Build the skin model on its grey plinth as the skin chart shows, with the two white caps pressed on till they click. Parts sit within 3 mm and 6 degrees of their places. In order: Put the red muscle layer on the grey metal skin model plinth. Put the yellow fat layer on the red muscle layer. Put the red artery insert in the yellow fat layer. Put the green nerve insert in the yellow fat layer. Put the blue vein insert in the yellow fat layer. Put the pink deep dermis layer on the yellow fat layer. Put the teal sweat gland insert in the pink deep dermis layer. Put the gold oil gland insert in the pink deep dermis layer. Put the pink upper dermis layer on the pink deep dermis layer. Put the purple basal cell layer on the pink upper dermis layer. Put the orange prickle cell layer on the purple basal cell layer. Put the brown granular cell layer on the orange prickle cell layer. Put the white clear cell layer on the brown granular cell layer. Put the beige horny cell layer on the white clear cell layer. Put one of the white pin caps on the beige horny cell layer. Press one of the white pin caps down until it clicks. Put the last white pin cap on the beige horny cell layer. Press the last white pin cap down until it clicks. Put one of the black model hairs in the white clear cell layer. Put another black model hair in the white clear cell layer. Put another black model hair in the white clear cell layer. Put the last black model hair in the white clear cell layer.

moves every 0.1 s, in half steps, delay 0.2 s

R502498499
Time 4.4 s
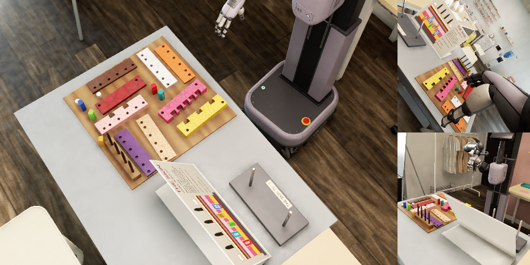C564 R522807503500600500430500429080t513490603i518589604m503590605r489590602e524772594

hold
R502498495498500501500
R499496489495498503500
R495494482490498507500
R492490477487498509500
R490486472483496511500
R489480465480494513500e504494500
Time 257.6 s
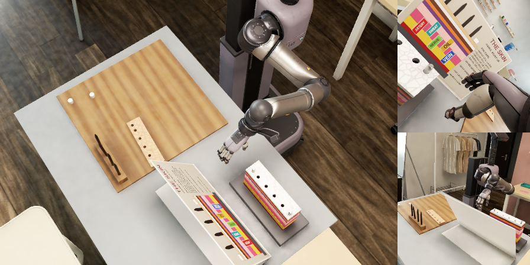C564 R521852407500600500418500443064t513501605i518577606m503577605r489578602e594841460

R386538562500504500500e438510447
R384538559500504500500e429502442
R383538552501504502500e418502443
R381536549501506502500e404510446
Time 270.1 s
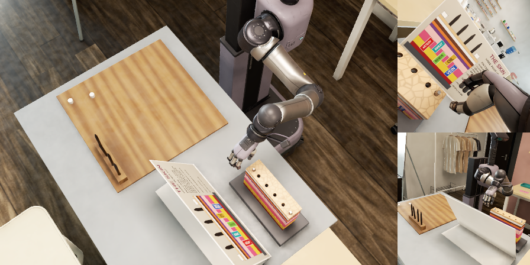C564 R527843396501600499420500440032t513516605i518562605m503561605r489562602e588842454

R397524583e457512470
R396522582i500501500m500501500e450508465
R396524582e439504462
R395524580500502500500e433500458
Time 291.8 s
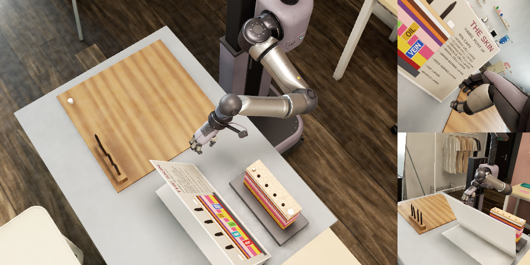C564 R499849410500600499413500451030t512518605i518561606m503561605r489561602e582836447

R390522571501506502500e409498460
R389524567500506500500e405492462
R388524566500506500500e395494467
R387524564500506500500e391494473
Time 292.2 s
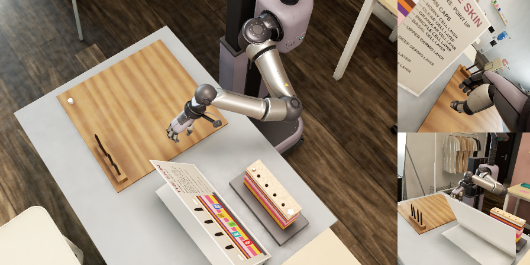C564 R479853423500600500411500454030t512518605i518561606m503561605r489561602e568836439

R387522564e389498482
R386524562498506501500e386494490
R385524560498506501500e380494500
R383524557498506501500
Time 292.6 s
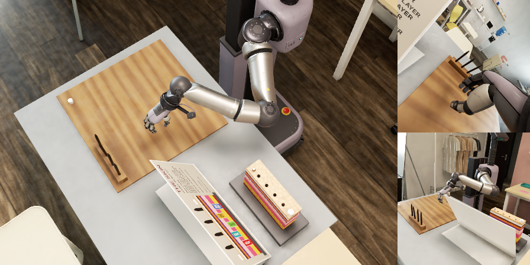C564 R457858436500600500410500457030t512518605i518561606m503561605r489561602e549834434

R384522554501506502500
R384522554
R383522552501506502500
R382522551499506503500
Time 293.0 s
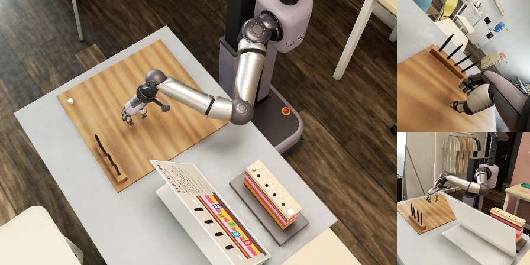C564 R436863446501600500408500460030t512518605i518561606m503561605r489561602e528833435

R380522547498506501500e388486554
R379522545499506503500e393486563
R379522545501506502500
R383524543
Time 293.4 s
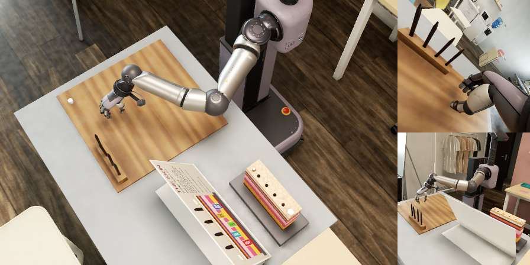C564 R414867455501600500407500463030t512518605i518561606m503561605r489561602e508830442

R388522541500504500500
R407516533499504503500
R431508523499504503500
R461502511
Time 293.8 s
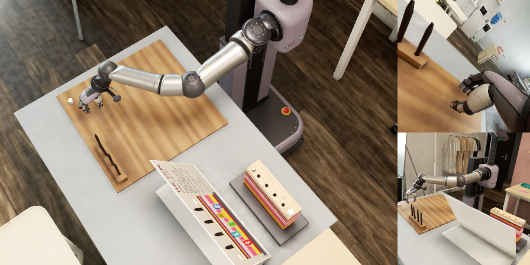C564 R393872463501600500406501466030t512518605i518561606m503561605r489561602e489825457

hold
hold
hold
hold
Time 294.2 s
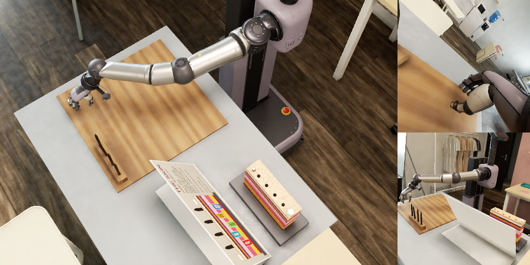C564 R386873465500600500406500467030t512518605i518561606m503561605r489561602e481822468

hold
hold
R505498497
R507498496
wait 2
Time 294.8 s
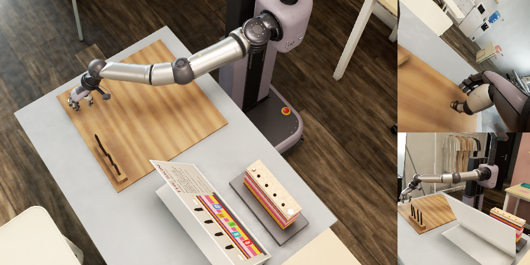C564 R386873465500600500405500467030t512518605i518561606m503561605r489561602e481822468

hold
hold
B493498500
B479495500
